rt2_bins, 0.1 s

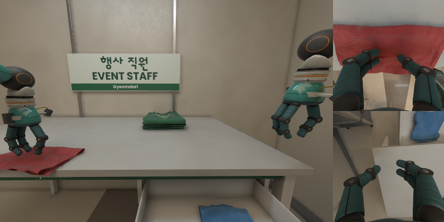R 520 -386 908, 10 0 -100, 1 100 0, 35, tips 0 -27 146, 12 25 147, -12 25 147. L 551 465 834, 1 1 -100, -10 -100 -1, 39, tips 0 29 146, 12 -27 147, -12 -28 147. Base. Head 0 9. Camera 195 0 1021, 99 0 -15, 0 -100 0

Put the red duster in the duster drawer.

0 128 128 128 128 128 128 184 128 128 128 128 128 128 128 128 128 128 128 125 128 128 128 176 128 128 128 128 128 128 128 128 128 128 128 128 128 128
